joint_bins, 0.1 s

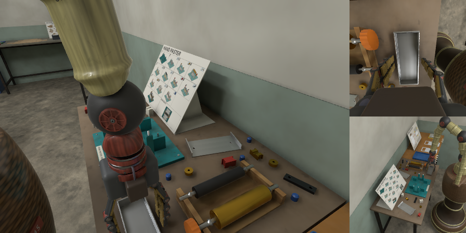R joints -1 18 39 114 0 8 69, 416 9 32, 0 0 -100, -92 -38 0, 84. Torso joints 266. Base. Camera 484 -253 433, 5 87 -49, 100 -7 -3

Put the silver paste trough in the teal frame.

128 129 128 128 127 128 129 107 128 128 128 128
